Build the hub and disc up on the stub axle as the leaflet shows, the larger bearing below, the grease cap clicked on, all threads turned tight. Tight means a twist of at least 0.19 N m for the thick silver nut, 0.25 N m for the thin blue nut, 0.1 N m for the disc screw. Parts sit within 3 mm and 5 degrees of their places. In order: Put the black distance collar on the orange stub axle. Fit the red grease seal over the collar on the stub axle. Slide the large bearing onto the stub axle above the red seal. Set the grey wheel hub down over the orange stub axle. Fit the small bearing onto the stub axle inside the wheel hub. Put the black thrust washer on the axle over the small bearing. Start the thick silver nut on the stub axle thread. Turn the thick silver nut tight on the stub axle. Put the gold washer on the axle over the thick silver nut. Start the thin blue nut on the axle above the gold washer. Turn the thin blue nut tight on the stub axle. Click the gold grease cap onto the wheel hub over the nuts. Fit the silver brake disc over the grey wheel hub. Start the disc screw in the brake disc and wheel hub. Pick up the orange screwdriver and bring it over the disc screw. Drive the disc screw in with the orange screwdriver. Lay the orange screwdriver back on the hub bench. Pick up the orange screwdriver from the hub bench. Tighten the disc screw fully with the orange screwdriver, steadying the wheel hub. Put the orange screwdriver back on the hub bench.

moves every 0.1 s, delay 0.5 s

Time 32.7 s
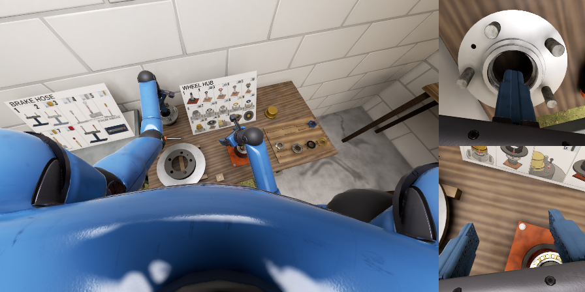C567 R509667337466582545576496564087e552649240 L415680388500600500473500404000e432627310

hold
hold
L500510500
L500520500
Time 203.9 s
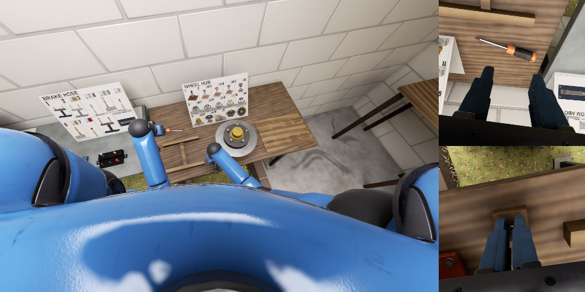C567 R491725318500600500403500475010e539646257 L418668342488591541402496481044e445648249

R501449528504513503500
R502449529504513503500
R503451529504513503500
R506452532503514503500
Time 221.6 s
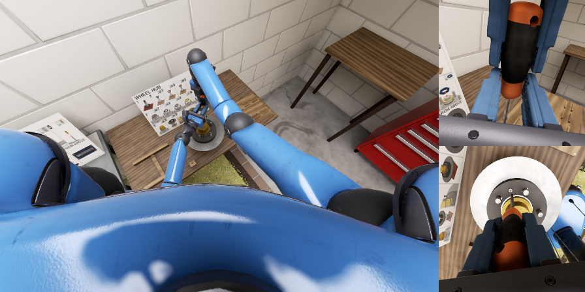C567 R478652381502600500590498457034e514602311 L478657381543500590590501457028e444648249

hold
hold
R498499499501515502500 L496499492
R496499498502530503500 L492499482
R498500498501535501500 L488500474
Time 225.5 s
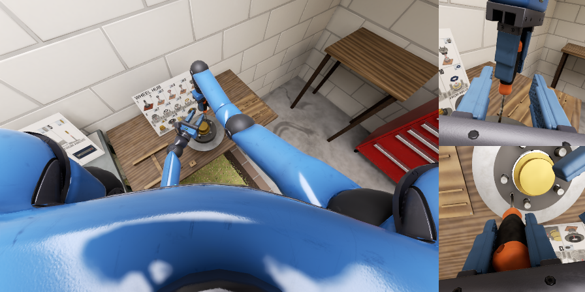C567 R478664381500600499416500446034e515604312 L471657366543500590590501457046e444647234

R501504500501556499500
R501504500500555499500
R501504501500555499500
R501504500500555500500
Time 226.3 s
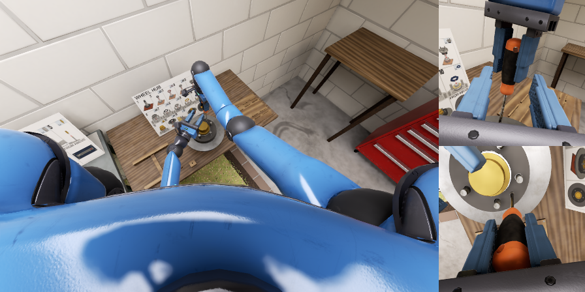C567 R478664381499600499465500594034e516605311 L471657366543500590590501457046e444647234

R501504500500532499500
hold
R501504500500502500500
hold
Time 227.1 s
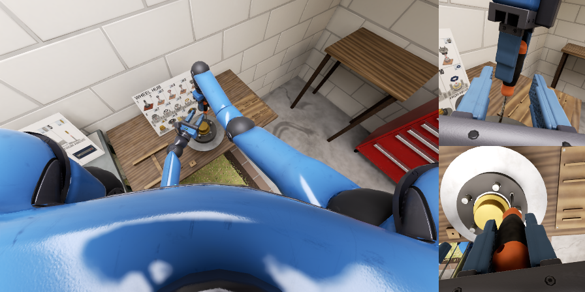C567 R478664381499600501576501565034e516606310 L471657366543500590590501457046e444647234

R500496499501454500500
R500498499501445500500
R500499500500444500500
R500499500500443500500
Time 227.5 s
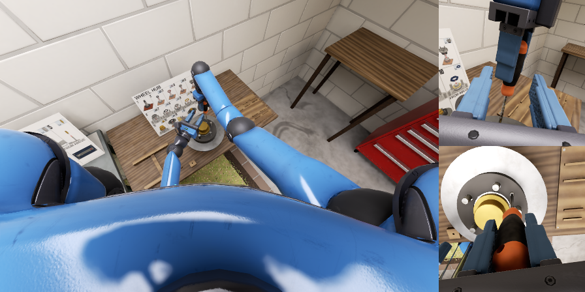C567 R478664381499600501577501564034e516606310 L471657366543500590590501457046e444647234

R500500500500443500500
R500500500500443500500
R500499500500443500500
R500499500500443500500
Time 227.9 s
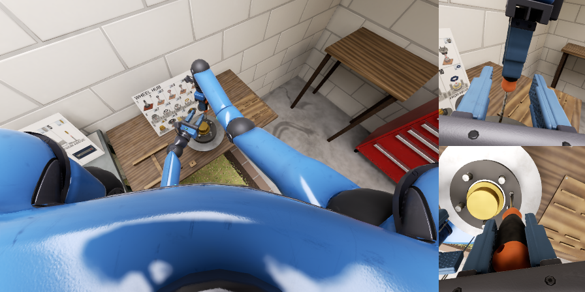C567 R478662381498600500518500598034e516606310 L471657366543500590590501457046e444647234

R500499500500443500500
R500500500500442500500
R500500500500442500500
R500500500501443500500
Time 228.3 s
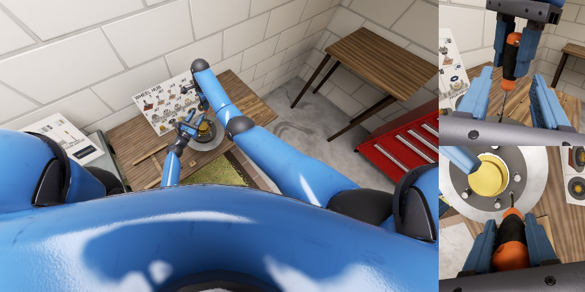C567 R478662381499600499444500583034e516605310 L471657366543500590590501457046e444647234

R500500499501443500500
R500500499500443500500
R500499499500443500500
R500500500500443500500
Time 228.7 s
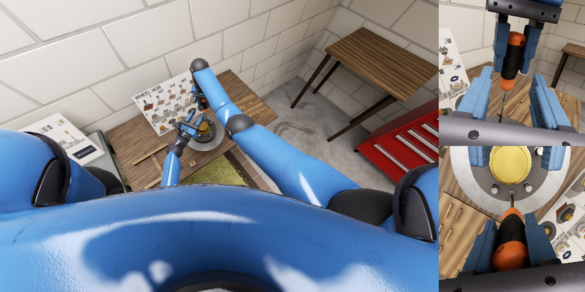C567 R478662381500600498401500510034e515604311 L471657366543500590590501457046e444647234

R500501500500443500500
R500500500500443500500
R500501499501442500500
R500501499501442500500
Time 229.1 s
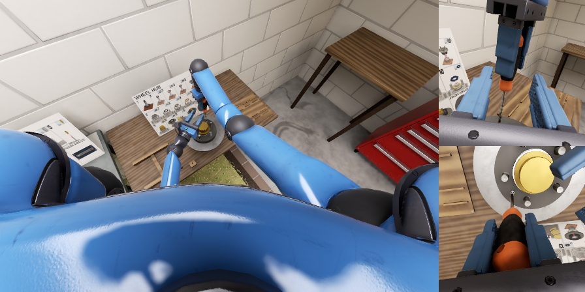C567 R478662381501600499437500423034e515605311 L471657366543500590590501457046e444647234

R500501499500447500500
R500501500500467500500
R500500500
hold
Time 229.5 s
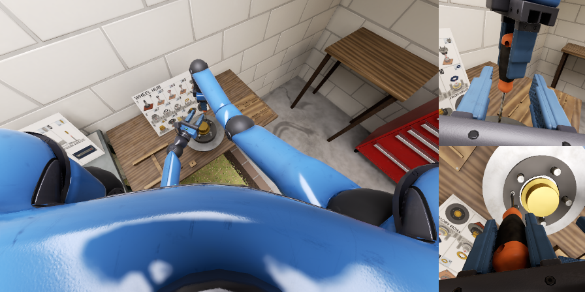C567 R478663381501600500508500400034e515605310 L471657366543500590590501457046e444647234

hold
hold
R500500499
R500503500
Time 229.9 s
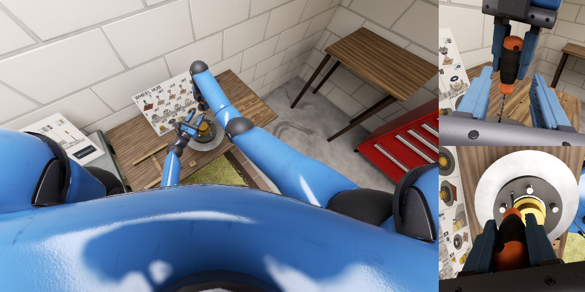C567 R478663381500600501572501431034e515606310 L471657366543500590590501457046e444647234

R500505500500504499500
R500503500500524500500
R500502500500546500500
R500502500500556500500
R500502500500557500500
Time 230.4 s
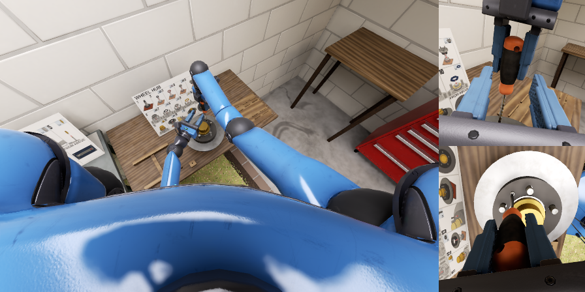C567 R478664381500600501573500432034e515606310 L471657366543500590590501457046e444647234

R500502500500558500500
R500502500500558500500
R500502501500558500500
R500502501500558500500
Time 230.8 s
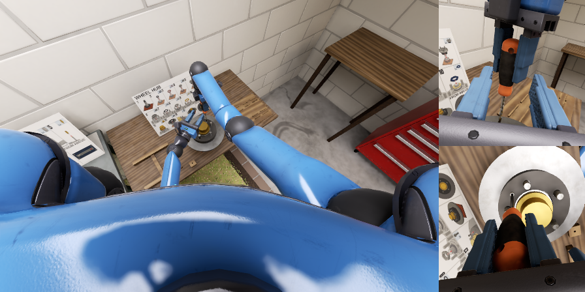C567 R478664381501600500523500403034e515605310 L471657366543500590590501457046e444647234

R500502500501557500500
R500502500501558500500
R500502501501558500500
R501502501500558500500
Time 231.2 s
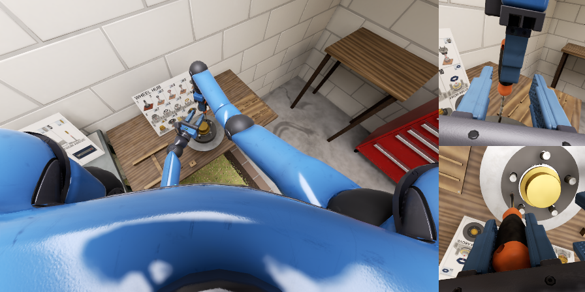C567 R478664381501600499440500420034e514603311 L471657366543500590590501457046e444647234

R501502501501558500500
R501502500501557500500
R501502500501557500500
R501502501500558500500
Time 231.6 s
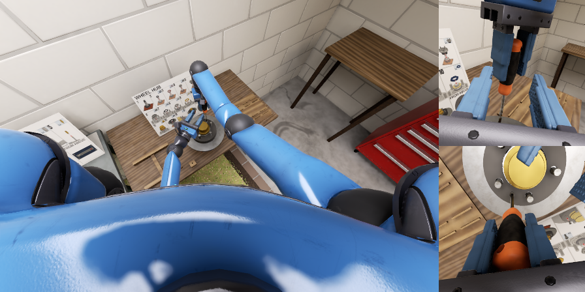C567 R478664381501600498400501495034e515603312 L471657366543500590590501457046e444647234

R501502501500558500500
R500502500500558499500
R500502500500558499500
R501502500500558500500
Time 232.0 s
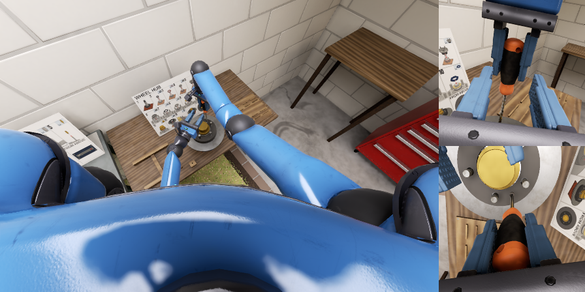C567 R478664381499600499432500574034e515605311 L471657366543500590590501457046e444647234

R501502499501558500500
R500502499500554499500
R500502500500533500500
R501502500500511500500
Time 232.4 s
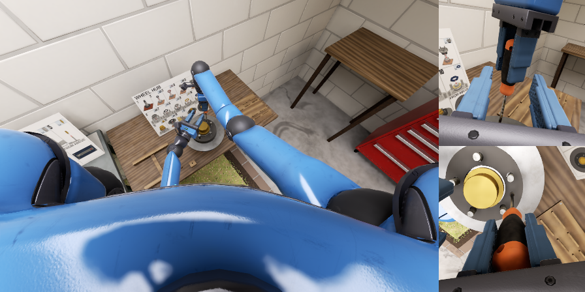C567 R478664381499600499514501599034e516605311 L471657366543500590590501457046e444647234

hold
hold
R500497500
R500492500500496500500
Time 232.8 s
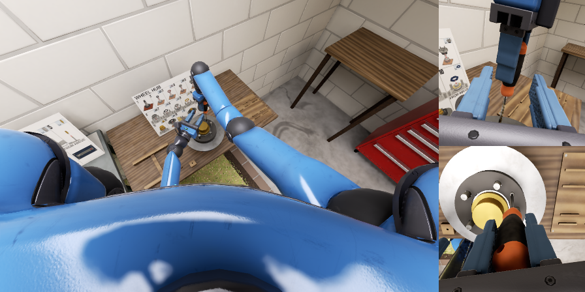C567 R478664381499600501576500565034e516606310 L471657366543500590590501457046e444647234

R500492500500476500500
R500496500500454500500
R500498500500445500500
R500499500500443500500
R501500500500443500500
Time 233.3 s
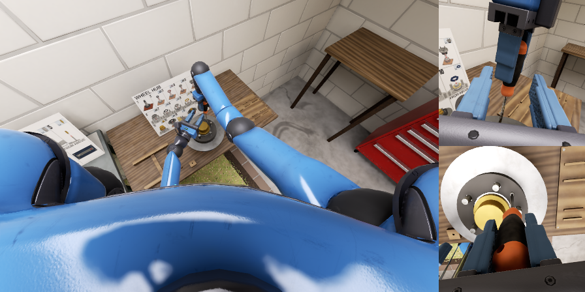C567 R478664381499600501576500565034e516606310 L471657366543500590590501457046e444647234

R501500500500443500500
R500499500500443500500
R500499499500443500500
R500499499500443500500
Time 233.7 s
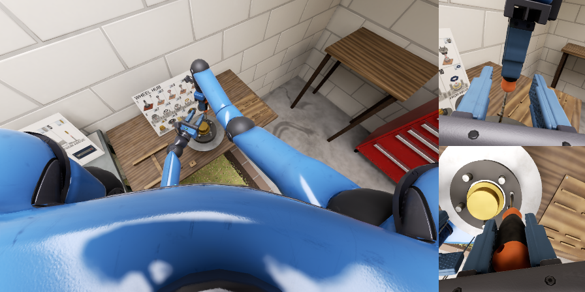C567 R478662381499600500518500598033e516605310 L471657366543500590590501457046e444647234

R500500500500442500500
R499499500500442500500
R500499500500443500500
R500500500500443500500
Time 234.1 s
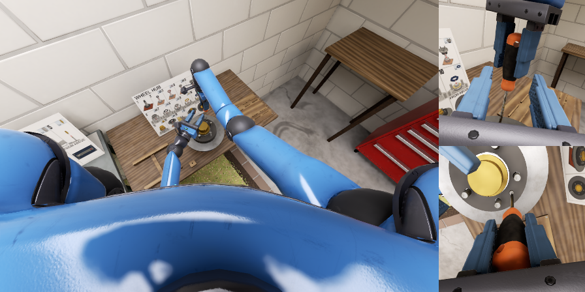C567 R478662381499600499436500577033e516605310 L471657366543500590590501457046e444647234

R500500500500443500500
R500500499500443500500
R500500499500443500500
R500500499500443499500
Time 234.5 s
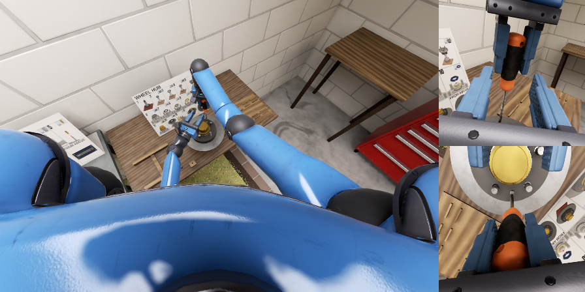C567 R478662381500600499400500499033e515604311 L471657366543500590590501457046e444647234

R500500500500443500500
R500501500500443500500
R500501500500443500500
R500501500500442500500
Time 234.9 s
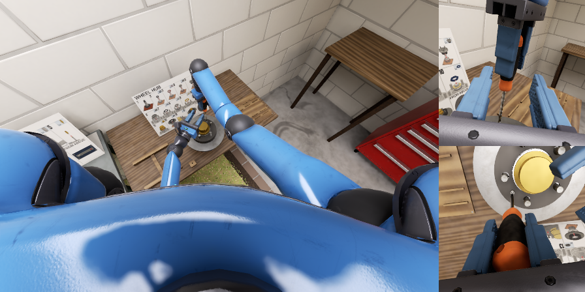C567 R478663381501600499436500423033e515604311 L471657366543500590590501457046e444647234

R500501499500446500500
R500500499500468500500
R500500500500489500500
hold
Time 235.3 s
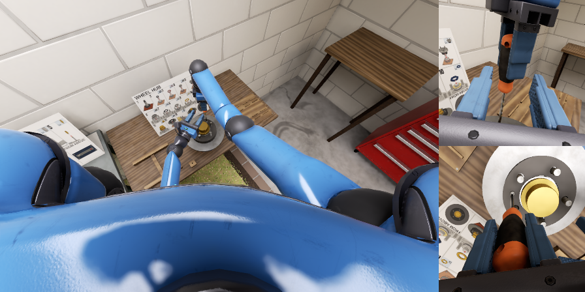C567 R478663381501600500519500402033e515605310 L471657366543500590590501457046e444647234

hold
R500502499
R500505499500505500500
R500504499500525500500
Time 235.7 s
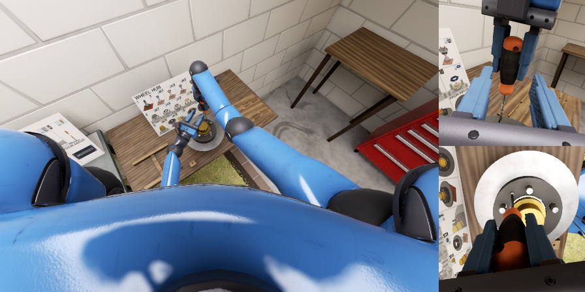C567 R478663381501600501572500431033e515606310 L471657366543500590590501457046e444647234

R500502500501546500500
R500502500501555500500
R500502500500557501500
R500502501500558501500
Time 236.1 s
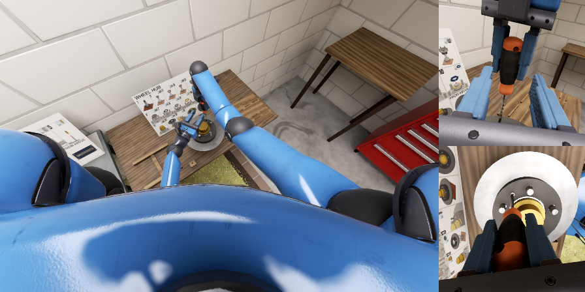C567 R478664381501600501572500431033e515606310 L471657366543500590590501457046e444647234

R500502501500558500500
R500502500500558500500
R500502500501558500500
R500502500501558500500
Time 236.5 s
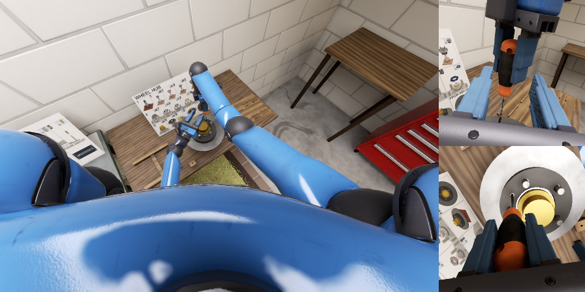C567 R478665381502600501513500401034e515605310 L471657366543500590590501457046e444647234

R500502501500558500500
R501502501500558501500
R501502501501558500500
R500502500501558500500
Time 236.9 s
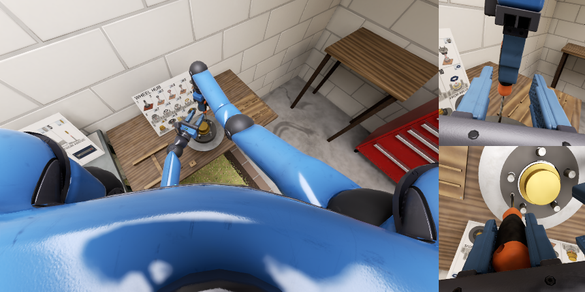C567 R478665381501600499440500420034e515604311 L471657366543500590590501457046e444647234

R500502500501557500500
R501502501500557500500
R501502501500558500500
R501502500500558500500
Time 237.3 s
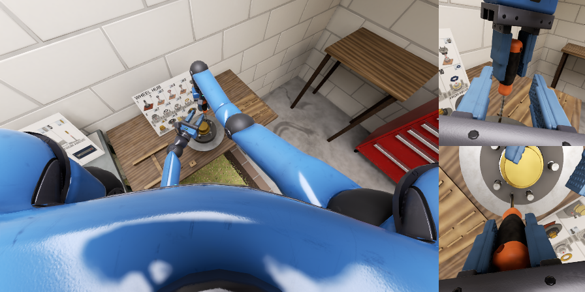C567 R478665381500600498400500507034e515604311 L471657366543500590590501457046e444647234

R500502500500557500500
R500502500500557500500
R500502500500557500500
R500502499500557500500
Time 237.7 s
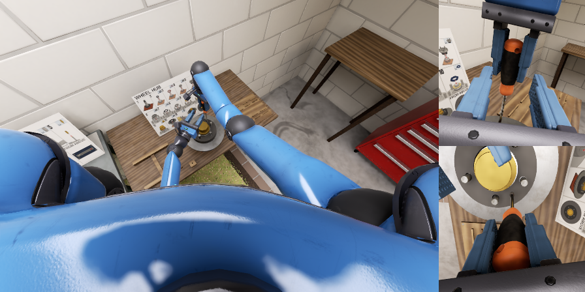C567 R478665381499600499442500581033e516605311 L471657366543500590590501457046e444647234

R500502499500554500500
R500502500500533500500
R500502500500511500500
R500502500500502500500
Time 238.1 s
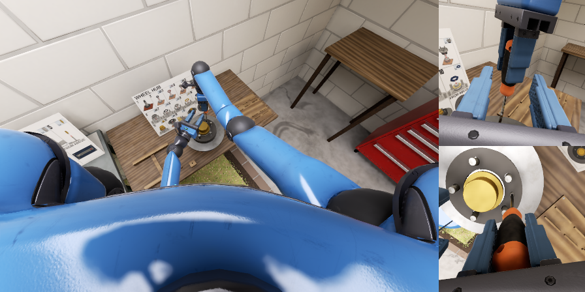C567 R478665381498600500525501597033e516606310 L471657366543500590590501457046e444647234

hold
R500501500
R500496500
R500491500500496500500
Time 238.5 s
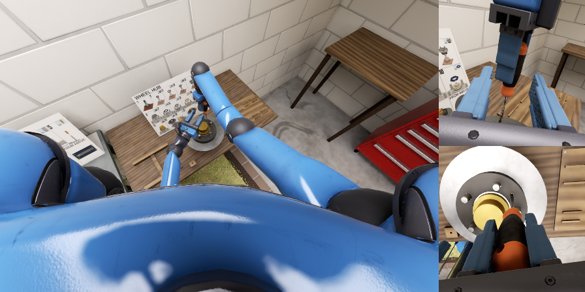C567 R478665381499600501576500565033e516607310 L471657366543500590590501457046e444647234

R500492500500475500500
R500496500500454500500
R501499499500445500500
R501499500500443500500
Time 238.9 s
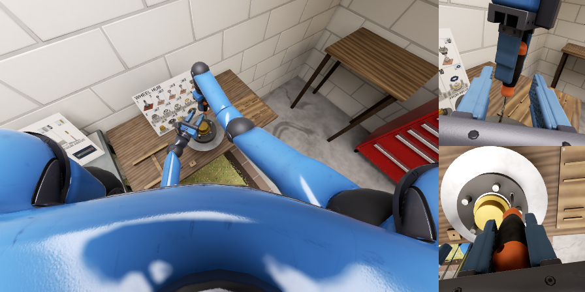C567 R478665381499600501577500563033e516607310 L471657366543500590590501457046e444647234

R500500500500443500500
R500500500500443500500
R500500499500442500500
R500499500500442500500
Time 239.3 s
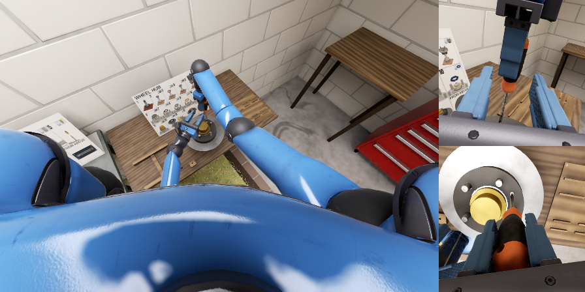C567 R478662381499600500540500592033e516606310 L471657366543500590590501457046e444647234

R500499500500443500500
R500499500500443500500
R500500500500443500500
R499500500500443500500
